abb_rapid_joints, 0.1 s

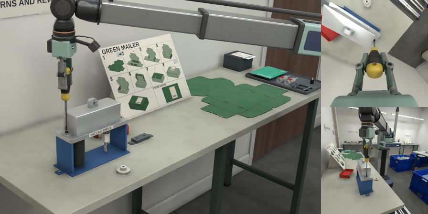R joints 39 96 273 274 0 -96 18, 827 -629 1077, 0 0 -100, 84 54 0, 31. Torso joints 704. Camera 1678 520 1581, -69 -62 -38, -68 73 5
MoveAbsJ [38.9,96.3,272.6,273.6,-0.1,-96.4,18.0], vmax, fine, tool0;
g_MoveTo 30.8;
Set_torso [704.1];

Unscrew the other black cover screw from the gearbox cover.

MoveAbsJ [39.0,96.3,273.3,274.2,0.0,-96.5,57.0], vmax, fine, tool0;
g_MoveTo 27.4;
